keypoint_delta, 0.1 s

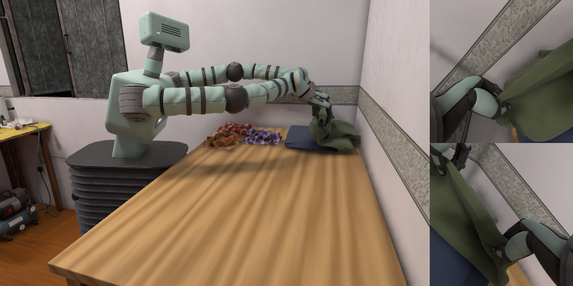R 408 278 1034, 12 99 -2, 98 -12 -14, 2, tips 15 35 102, 14 50 104, 4 49 103. L 476 276 1219, 12 99 -2, -98 12 14, 1, tips 15 -34 103, 19 -48 105, 3 -47 104. Base. Camera 1160, -1 31 95, 100 4 0

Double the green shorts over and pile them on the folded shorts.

R493493501504499499495500500t502523487i503483492m500493497 L492493501506499499498500500t501474486i497519491m501508496 B462496511
